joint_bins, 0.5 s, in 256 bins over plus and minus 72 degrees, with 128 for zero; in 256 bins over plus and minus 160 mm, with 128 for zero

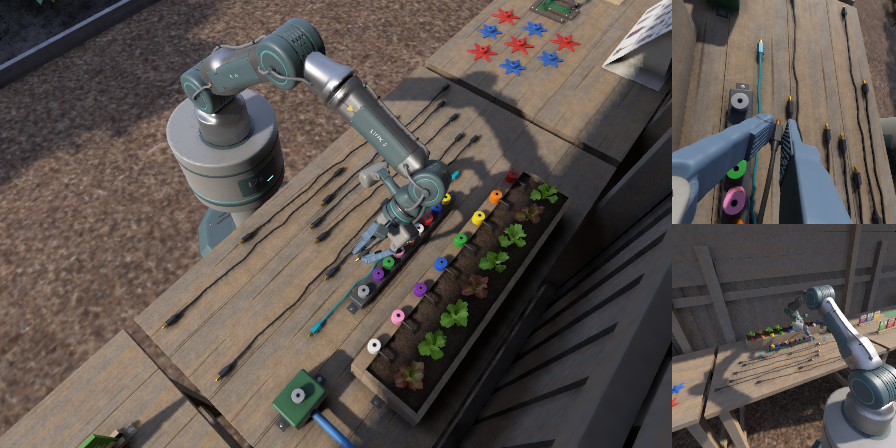R joints -8 47 69 -28 84 -66, 649 -29 101, -22 -51 -83, -97 18 15, 14. Torso joints 66. Base. Camera 944 -373 987, -38 34 -86, 68 73 -1

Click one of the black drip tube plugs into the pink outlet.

134 127 117 156 133 139 27 128 128 128 128
